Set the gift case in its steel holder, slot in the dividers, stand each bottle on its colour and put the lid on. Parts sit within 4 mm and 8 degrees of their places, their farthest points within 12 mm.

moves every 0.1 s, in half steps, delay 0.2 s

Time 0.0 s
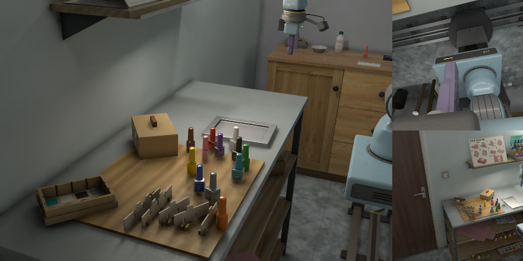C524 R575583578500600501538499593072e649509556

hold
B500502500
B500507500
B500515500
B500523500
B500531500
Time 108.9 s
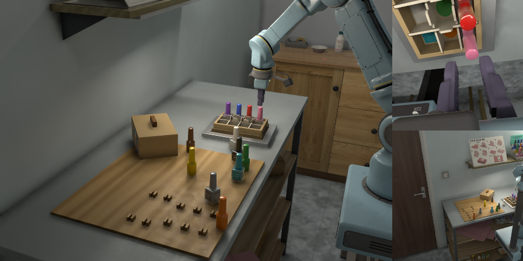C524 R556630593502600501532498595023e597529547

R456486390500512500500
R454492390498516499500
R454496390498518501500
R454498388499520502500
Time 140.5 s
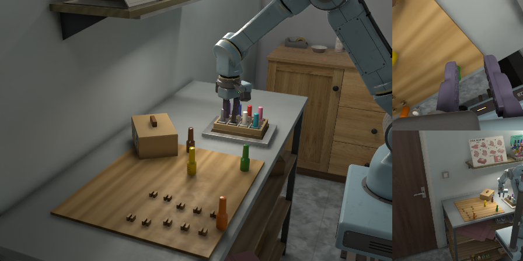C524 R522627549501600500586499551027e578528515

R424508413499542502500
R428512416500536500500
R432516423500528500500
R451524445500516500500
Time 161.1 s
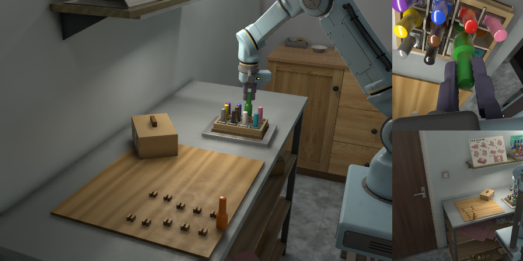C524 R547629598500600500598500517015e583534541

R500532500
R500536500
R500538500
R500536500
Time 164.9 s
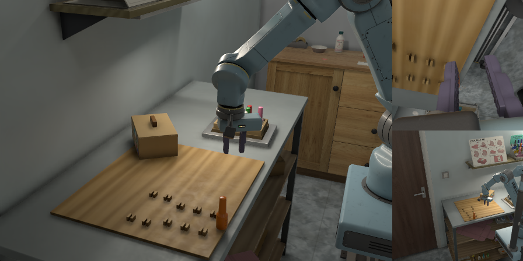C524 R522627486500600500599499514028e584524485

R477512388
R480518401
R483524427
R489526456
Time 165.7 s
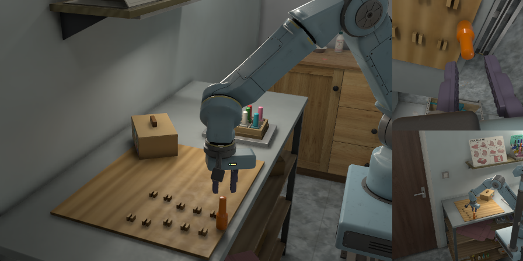C524 R516633460500600501599499513028e579532469

R500512500
R500528500
R500542500
R504548501
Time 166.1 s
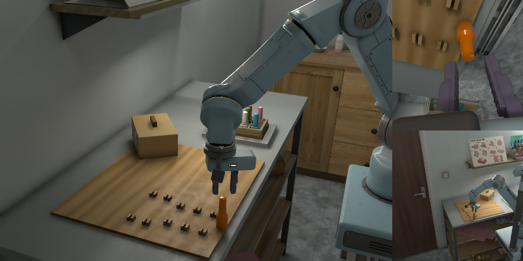C524 R516636460500600501599500513028e578533469

R506536502
R506522502
hold
hold
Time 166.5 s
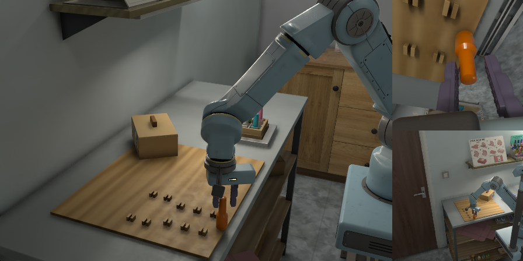C524 R517643460500600501599500513028e574536467

R500500500
R500500500500500500472
hold
hold
hold
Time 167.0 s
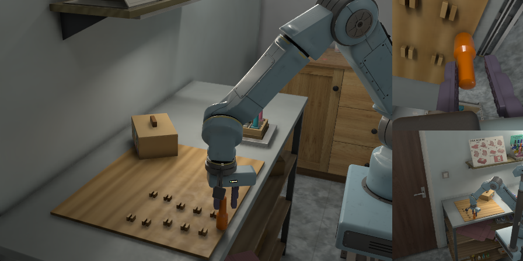C524 R517644460500600501599500513025e574536467

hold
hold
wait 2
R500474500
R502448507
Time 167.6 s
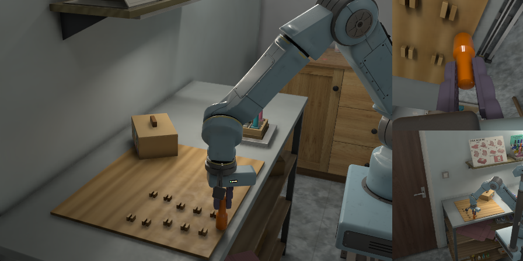C524 R517644460500600501599500513015e574536467

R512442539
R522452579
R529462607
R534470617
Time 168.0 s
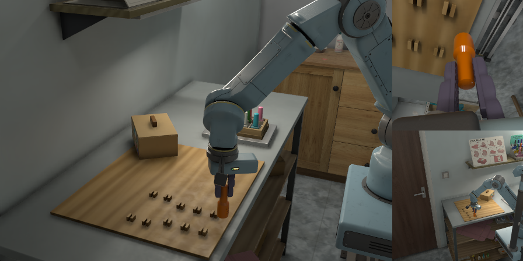C524 R519634465500600501599500514017e580529473

R534476619500498500500
R533480623
R534482624
R535484622
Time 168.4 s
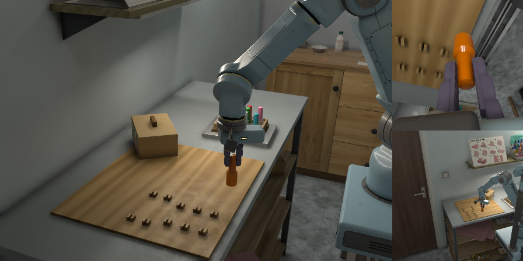C524 R526628491500600500599500514016e587522487

R535484622501498498500
R535484622
R533484621
R534484624
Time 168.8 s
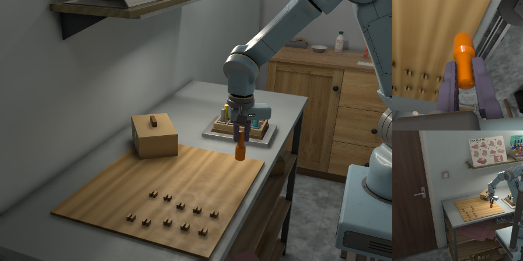C524 R534624517501600500599499515015e591519499

R533484623500498500500
R534484624
R535484622
R533484621
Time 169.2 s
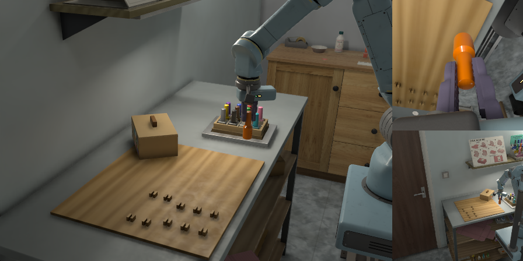C524 R542620547501600499599499516015e593519510

R534484624502498501500
R534486624
R533494621
R532504619500500500500
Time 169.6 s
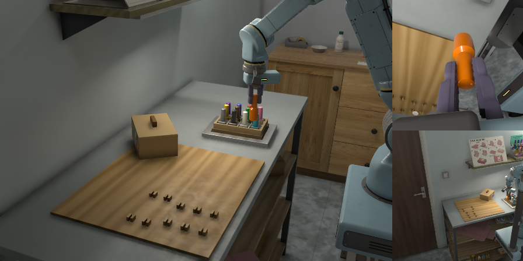C524 R549617573500600500598500517015e592521522

R527528597
R521548568e474534549
R509554536
R503546511
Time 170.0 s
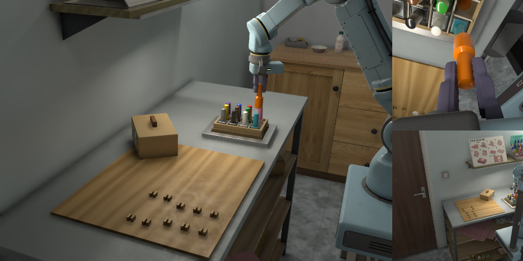C524 R555621592500600499598500517015e588528535

R501526498
hold
hold
hold
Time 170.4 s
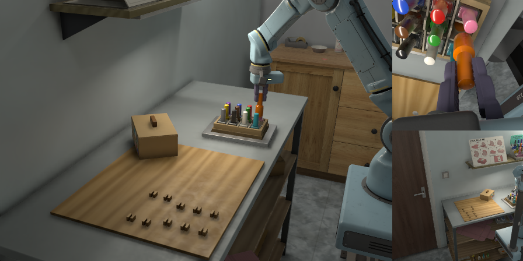C524 R556629595500600500598500517015e586530537

R500508500
R499516502
R499526502
R500532500
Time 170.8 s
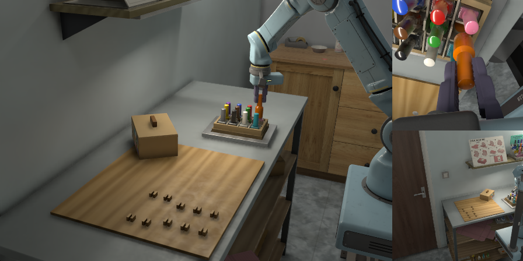C524 R556630595500600500598500517015e585531538

R500536500
R501538498
R501536498
R500530500
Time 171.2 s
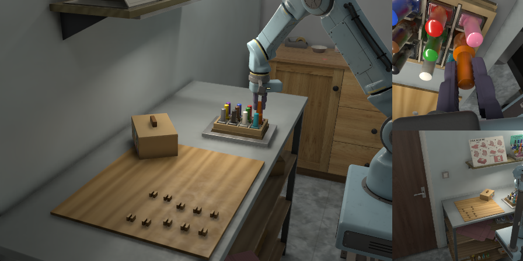C524 R556638595500600499598500517015e583534541

R500520500
R500512500
R500506500
hold
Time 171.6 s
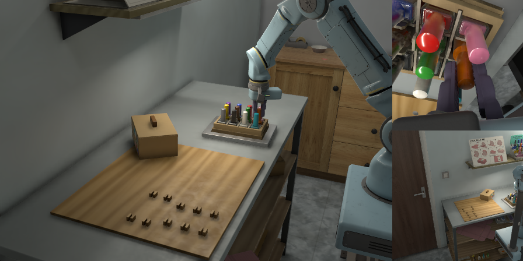C524 R555643595500600500598500517015e581536542

hold
R502500501500500500510
R502500501500500500507
R500500500
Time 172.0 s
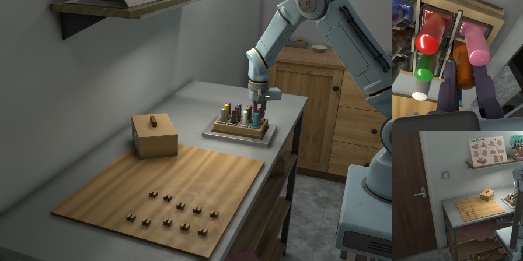C524 R556643595500600500598500517019e581536543

hold
hold
hold
R498466499
R492434498500498500500
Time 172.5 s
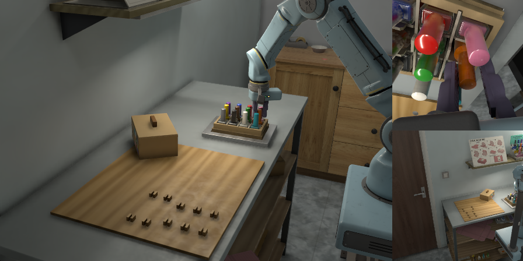C524 R556643595500600500598500517023e581536543

R472430490500486500500
R447452483500470500500
R426470475500448500500
R417478471500428500507
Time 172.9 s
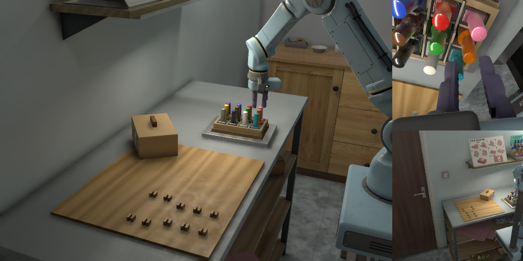C524 R551631594500600500597500524023e583532537

R419486471500416500500
R423490472500410500500
R430492475500408500500
R430494477499406502500
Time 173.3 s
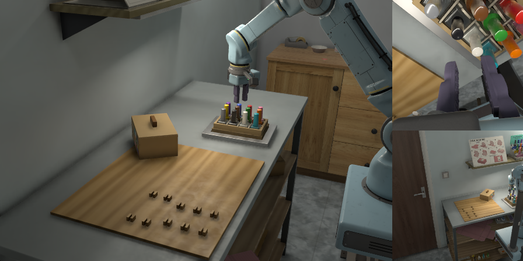C524 R532626587501600500563500577030e580534538

R432496477499404502500
R435496478500402500500
R435496478500402500500
R435496478499402502500
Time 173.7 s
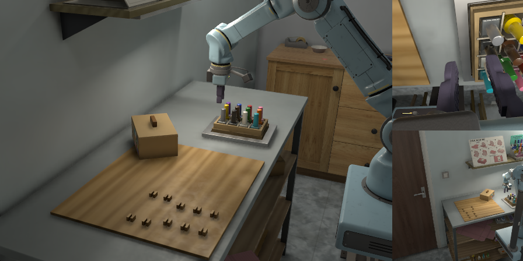C524 R517625582501600500496500600030e577539541

R435496478499402502500
R434496478500402500500
R432498477500404500500
R430500475499406502500
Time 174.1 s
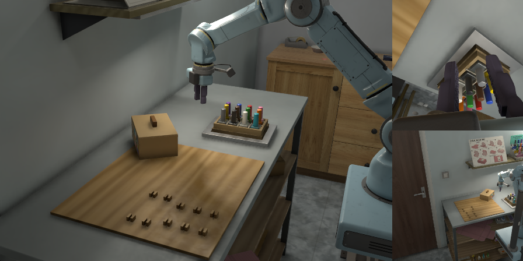C524 R505624578501600500437500578030e571546544

R426500474499408502500
R422502474499412502500
R422508474500424500500
R428512476502438501500
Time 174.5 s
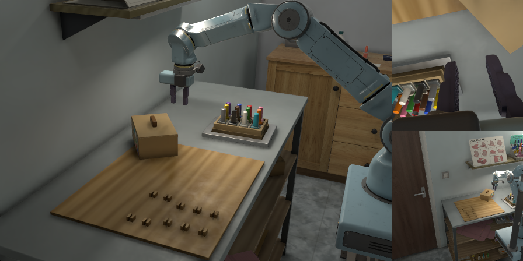C524 R487624572500600500401500511030e562558545

R440518477501456502500
R457522484499474502500
R475518491500486500500
R488510497
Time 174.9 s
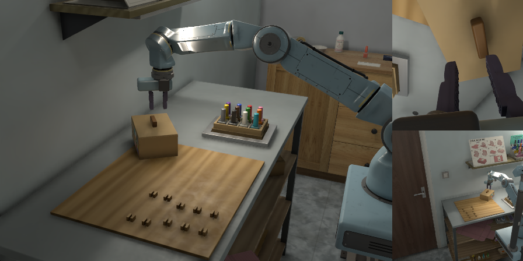C524 R474627568500600500403500476030e551573542

hold
hold
R500518500
R500534500
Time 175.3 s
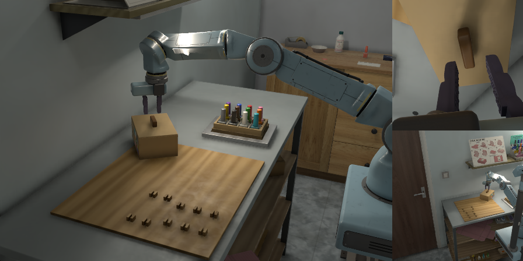C524 R473629567500600501403500474030e550576541

R498540501
R496534501
R496522499
R494512498
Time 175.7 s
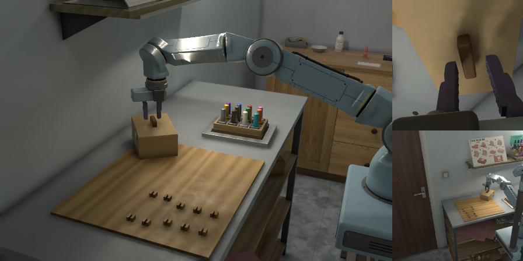C524 R472636567500600500403500474030e549578542

hold
hold
R500500500
R500500500500502500470
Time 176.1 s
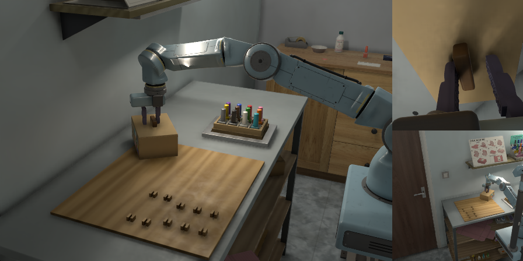C524 R472638567500600501403500474030e548580541

hold
hold
hold
hold
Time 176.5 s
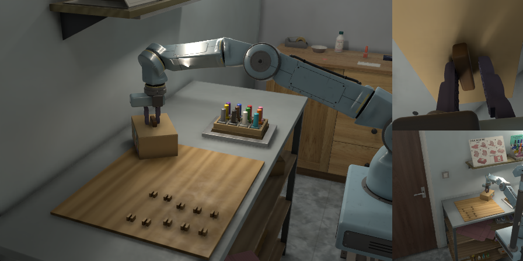C524 R472638567500600501403500475014e548580541

hold
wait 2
R502480499
R507460498500504500500
R525454492500514500500
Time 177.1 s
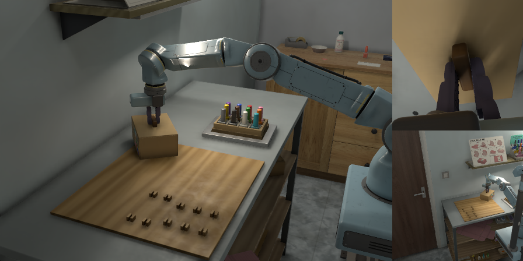C524 R472636567500600500403500475014e549579541

R542462489500522500500
R558464487500528500500
R571466484500538500500
R578466486500546500500
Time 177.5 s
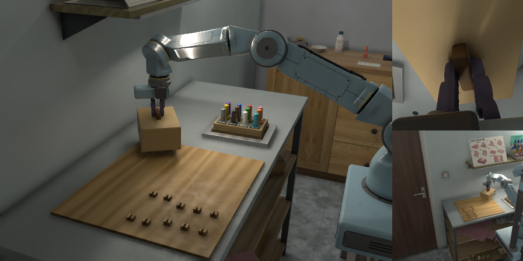C524 R480628565500600501401500489014e556563542

R577466490498552499500
R574466495498554499500
R572466501501556498500
R568464508501556498500
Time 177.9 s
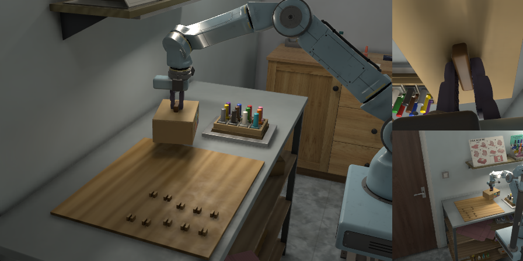C524 R496621563500600500404500527014e570544540

R563464513500558500500
R560468516500558500500
R557474520500560500500
R555482527500560500500
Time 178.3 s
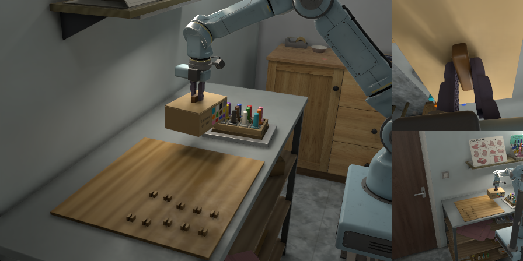C524 R511614565500600501424500565014e580534536

R554490531500558500500
R553496535501560498500
R550498539501560498500
R548500542500558500500
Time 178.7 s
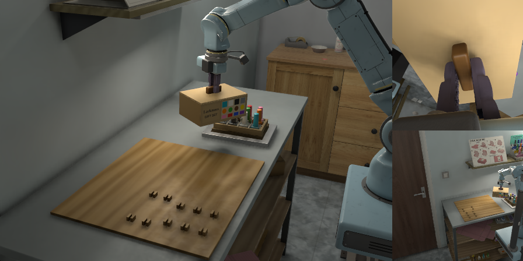C524 R521611571500600501455500589014e587528534

R549500549500556500500
R549500555500554500500
R548500565500552500500
R549500571500548500500
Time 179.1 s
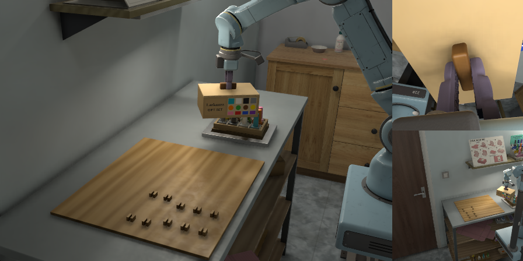C524 R532611580500600500497500600014e590527536

R545504570500540500500
R535520555500530500500
R520550532501516498500
R506570510
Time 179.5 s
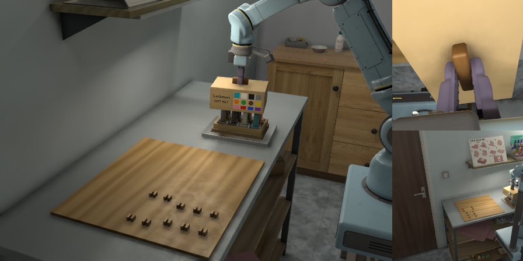C524 R542613596500600500532500595014e592529541

R499568502500500500500
R500546500
R501522498
hold
